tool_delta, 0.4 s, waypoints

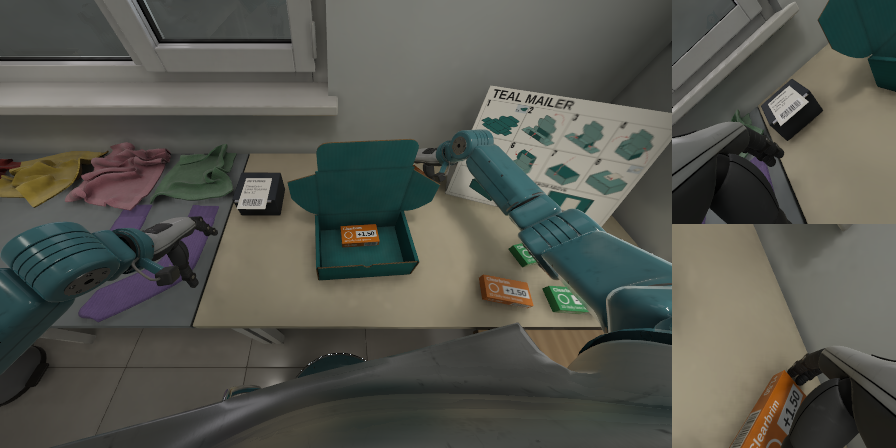R 269 527 546, 11 99 8, -57 0 82, 96, tips 15 -20 119, 21 113 120, 4 114 121. L -282 427 213, 5 100 0, 2 0 -100, 96, tips 16 12 123, 21 -106 124, 4 -106 125. Base. Head -13 56. Camera 544, 0 83 56, 100 0 0

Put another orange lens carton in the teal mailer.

R500500500500500501497t500512505i500487505m500487504 L500500500501500501500t499500500i500500500m500500500 B500500500
